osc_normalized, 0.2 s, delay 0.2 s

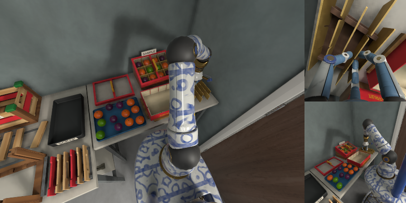R 468 -285 42, 0 0 -100, -10 100 0, 17, tips 0 -16 147, 14 8 147, -14 8 147. Base. Head -16 56. Camera 8 131 672, 54 -15 -83, -27 -96 0

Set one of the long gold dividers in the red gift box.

[0.000, 0.000, 0.000, 0.000, 0.000, 0.000, 1.00, 0.000, 0.010, 0.000, -0.017, -0.009, 0.001, 0.017, -0.009, 0.001, 0.000, 0.000, 0.000, 0.000, 0.000]
